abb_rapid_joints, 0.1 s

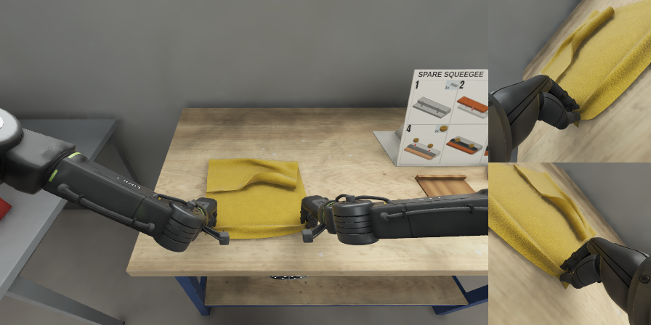R joints 91 56 -123 133 25 -60 90, 425 -165 894, 2 1 -100, 98 19 2, 1, tips 12 27 105, 20 41 105, 5 42 105, -9 36 47, -18 35 43. L joints 100 32 -132 131 28 -66 114, 420 86 894, 2 0 -100, -99 15 -2, 0, tips 13 -24 104, 19 -37 104, 5 -37 104, -9 -36 47, -18 -35 43. Torso joints 748. Base. Head 0 46. Camera 132 -1 1420, 70 0 -72, 0 -100 0
T_ROB_R: MoveAbsJ [90.9,56.4,-122.9,132.7,24.9,-59.5,89.9], vmax, fine, tool0;
T_ROB_R: g_MoveTo 1.3;
T_ROB_R: Set_thumb [11.8,27.5,104.6];
T_ROB_R: Set_index [20.4,41.2,105.3];
T_ROB_R: Set_middle [4.8,41.7,104.9];
T_ROB_R: Set_ring [-8.8,35.8,47.0];
T_ROB_R: Set_little [-18.3,35.1,42.9];
T_ROB_L: MoveAbsJ [100.0,31.8,-132.2,130.6,28.1,-66.1,113.7], vmax, fine, tool0;
T_ROB_L: g_MoveTo 0.3;
T_ROB_L: Set_thumb [13.1,-23.8,103.9];
T_ROB_L: Set_index [19.3,-36.8,103.7];
T_ROB_L: Set_middle [5.0,-36.5,104.0];
T_ROB_L: Set_ring [-8.8,-35.9,46.9];
T_ROB_L: Set_little [-18.3,-34.8,42.7];
Set_torso [747.8];
Set_base [0.0,0.0,0.0];
Set_head [-0.1,45.7];

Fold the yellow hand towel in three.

T_ROB_R: MoveAbsJ [93.5,57.7,-122.1,134.6,28.2,-60.4,88.1], vmax, fine, tool0;
T_ROB_R: g_MoveTo 0.0;
T_ROB_R: Set_thumb [16.8,62.3,87.6];
T_ROB_R: Set_index [13.9,24.3,96.3];
T_ROB_R: Set_middle [3.8,26.5,95.7];
T_ROB_R: Set_ring [-8.6,35.7,47.1];
T_ROB_R: Set_little [-17.8,34.2,43.5];
T_ROB_L: MoveAbsJ [102.6,32.8,-131.1,132.5,31.0,-66.5,112.4], vmax, fine, tool0;
T_ROB_L: g_MoveTo 0.0;
T_ROB_L: Set_thumb [16.9,-55.3,90.2];
T_ROB_L: Set_index [13.6,-23.8,96.4];
T_ROB_L: Set_middle [3.0,-24.1,95.8];
T_ROB_L: Set_ring [-8.6,-35.7,47.1];
T_ROB_L: Set_little [-17.7,-34.0,43.2];
Set_base [-0.1,0.0,0.0];
